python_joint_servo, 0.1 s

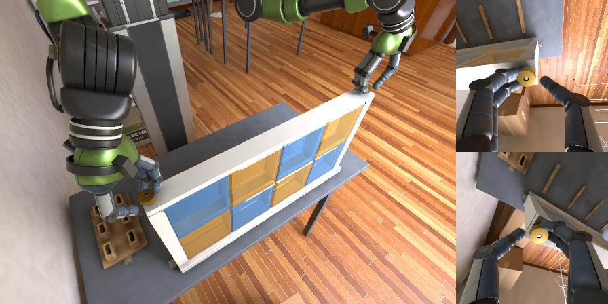R joints -2 18 93 -28 -88 -127, 605 -243 351, 0 9 -100, -57 82 8, 30, tips 0 -21 145, 12 22 147, -12 30 148. L joints 15 23 86 -29 -88 -122, 607 400 354, 4 -9 -100, 24 97 -8, 31, tips 0 22 146, 12 -28 148, -12 -24 148. Torso joints 835. Base. Camera 875 -212 706, -58 34 -74, 53 85 -3
right.servo_j([-0.032, 0.310, 1.630, -0.489, -1.541, -2.208])
right.gripper.move(0.030)
right.move_thumb(0.000, -0.021, 0.145)
right.move_index(0.012, 0.022, 0.147)
right.move_middle(-0.012, 0.030, 0.148)
left.servo_j([0.256, 0.399, 1.507, -0.514, -1.540, -2.123])
left.gripper.move(0.031)
left.move_thumb(0.000, 0.022, 0.146)
left.move_index(0.012, -0.028, 0.148)
left.move_middle(-0.012, -0.024, 0.148)
torso.move(0.835)
base.move(0.000, 0.000, 0.000)

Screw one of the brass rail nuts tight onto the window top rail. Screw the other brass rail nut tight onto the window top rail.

right.servo_j([-0.054, 0.302, 1.640, -0.501, -1.549, -2.187])
right.gripper.move(0.026)
right.move_thumb(0.000, -0.022, 0.145)
right.move_index(0.012, 0.021, 0.147)
right.move_middle(-0.012, 0.017, 0.145)
left.servo_j([0.242, 0.379, 1.537, -0.522, -1.555, -2.121])
left.gripper.move(0.027)
left.move_index(0.012, -0.018, 0.145)
left.move_middle(-0.012, -0.021, 0.147)
